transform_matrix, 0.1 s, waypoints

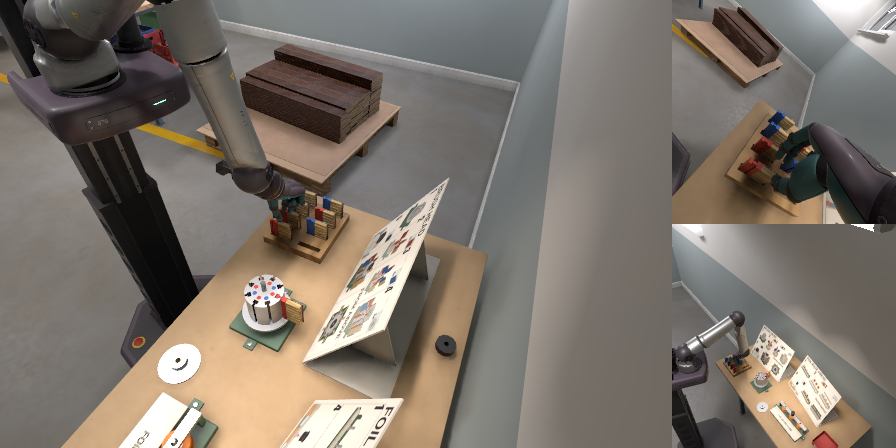R 372 222 967, 0 0 -100, -29 96 0, 21, tips 15 29 125, 24 65 126, 6 65 126, -10 40 66, -22 39 59. Base. Camera 925 -215 1625, -46 54 -71, 74 67 3
matrix: -0.956 -0.294 -0.004 0.372 -0.294 0.956 0.003 0.222 0.003 0.004 -1.000 0.967; gripper: 0.021; thumb: 0.015 0.029 0.125; index: 0.024 0.065 0.126; middle: 0.006 0.065 0.126; ring: -0.010 0.040 0.066; little: -0.022 0.039 0.059
base: 0.000 0.000 0.000

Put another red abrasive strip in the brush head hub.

matrix: -0.956 -0.294 0.001 0.372 -0.294 0.956 0.009 0.222 -0.004 0.008 -1.000 0.962; index: 0.024 0.064 0.126; little: -0.021 0.039 0.057
